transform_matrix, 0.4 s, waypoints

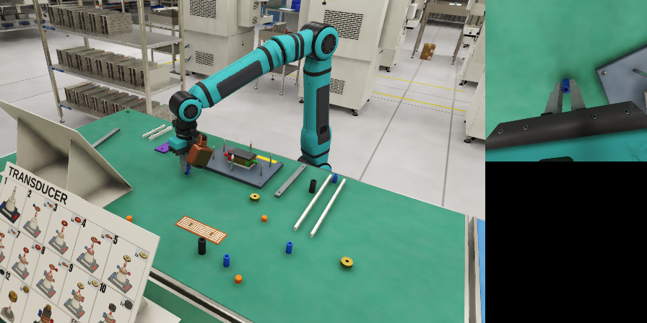R 468 -470 830, 0 0 -100, -82 58 0, 15. Camera 1453 -149 1460, -86 -11 -50, -16 99 6
matrix: -0.579 -0.815 -0.005 0.468 -0.815 0.579 -0.003 -0.470 0.005 0.002 -1.000 0.830; gripper: 0.015

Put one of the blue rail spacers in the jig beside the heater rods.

matrix: -0.658 -0.753 -0.004 0.451 -0.753 0.658 -0.004 -0.459 0.006 0.000 -1.000 0.899; gripper: 0.000
